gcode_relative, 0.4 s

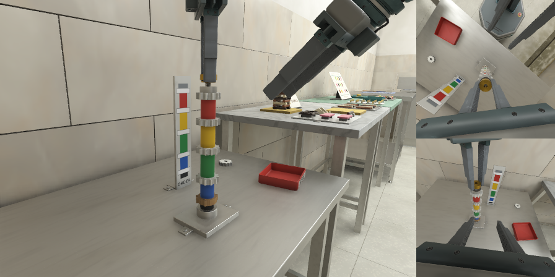R 506 105 299, 70 -12 -71, -18 -98 0, 66. L 649 131 324, 0 0 -100, -61 79 0, 33. Base. Camera 385 588 318, 49 -84 -23, -86 -50 1

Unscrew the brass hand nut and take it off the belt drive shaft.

T2 G91 G1 X0.0 Y0.1 Z0.0 A-0.4 B0.0 C24.6 S0.9
